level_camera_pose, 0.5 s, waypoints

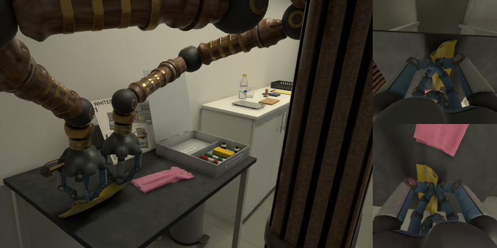R -206 488 868, -7 100 -1, 21 0 -98, 7, tips 0 -13 174, 9 3 172, -1 13 174, -11 -3 173. L -287 489 746, -2 100 7, -98 0 -20, 7, tips 0 14 175, 6 -4 171, -6 -13 174, -7 2 171. Base. Camera 560, 2 30 95, 100 -6 0
R449622467493600499521500402007t500500500i500500500m500500500r500500500 L428622437498600507402500480007t500500500i500500500m500500500r500500500 B500500500

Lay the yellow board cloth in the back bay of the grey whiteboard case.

R443613472494600499520501402000t500510494i485497491m501482489r517503489 L423613440498600506402499480000t500488493i487504492m506520488r513499492
